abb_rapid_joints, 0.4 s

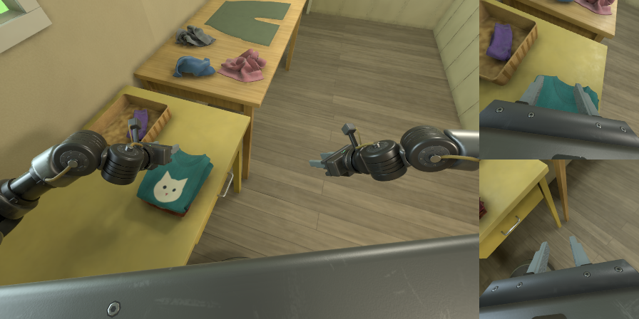R joints 71 70 -104 131 -27 -38 97, 450 -298 925, 54 29 -79, 46 -89 -1, 41. L joints 43 42 -56 125 -58 -63 113, 535 192 948, 72 -19 -67, -26 -96 0, 59. Torso joints 802. Base. Head -6 57. Camera 120 -7 1484, 54 -5 -84, -10 -100 0
T_ROB_R: MoveAbsJ [70.7,69.6,-103.5,131.3,-26.5,-38.0,97.1], vmax, fine, tool0;
T_ROB_R: g_MoveTo 40.5;
T_ROB_L: MoveAbsJ [42.7,42.3,-56.2,124.8,-58.0,-62.9,112.6], vmax, fine, tool0;
T_ROB_L: g_MoveTo 58.9;
Set_torso [801.8];
Set_base [0.0,0.0,0.0];
Set_head [-5.7,57.4];

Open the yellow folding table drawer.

T_ROB_R: MoveAbsJ [65.5,67.8,-103.5,129.5,-19.6,-37.4,104.1], vmax, fine, tool0;
T_ROB_R: g_MoveTo 37.5;
T_ROB_L: MoveAbsJ [42.7,42.2,-56.2,124.8,-58.2,-63.0,112.8], vmax, fine, tool0;
Set_head [-5.6,57.3];
